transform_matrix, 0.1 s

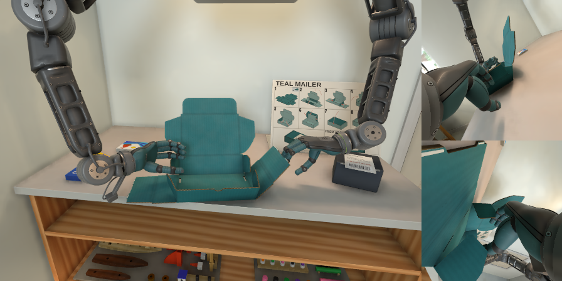R 136 -153 78, -20 97 -16, -98 -18 11, 59, tips 16 9 124, 22 83 126, 4 83 125, -13 84 122. L 65 172 60, 10 -56 -82, -15 81 -57, 46, tips 15 -16 125, 21 -76 125, 4 -77 125, -12 -77 122. Base. Camera 738 14 387, -92 -12 -36, -14 99 2
right matrix: -0.074 -0.978 -0.196 0.136 -0.176 -0.181 0.968 -0.153 -0.982 0.106 -0.159 0.078; gripper: 0.059; thumb: 0.016 0.009 0.124; index: 0.022 0.083 0.126; middle: 0.004 0.083 0.125; ring: -0.013 0.084 0.122
left matrix: -0.984 -0.147 0.102 0.065 -0.179 0.810 -0.559 0.172 0.000 -0.568 -0.823 0.060; gripper: 0.046; thumb: 0.015 -0.016 0.125; index: 0.021 -0.076 0.125; middle: 0.004 -0.077 0.125; ring: -0.012 -0.077 0.122
base: 0.000 0.000 0.000

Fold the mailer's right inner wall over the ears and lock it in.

right matrix: -0.070 -0.978 -0.195 0.137 -0.173 -0.180 0.968 -0.152 -0.982 0.101 -0.157 0.076; gripper: 0.058; thumb: 0.015 0.010 0.124; index: 0.022 0.083 0.125
left matrix: -0.984 -0.147 0.102 0.065 -0.179 0.810 -0.558 0.172 0.000 -0.568 -0.823 0.060; middle: 0.004 -0.078 0.125
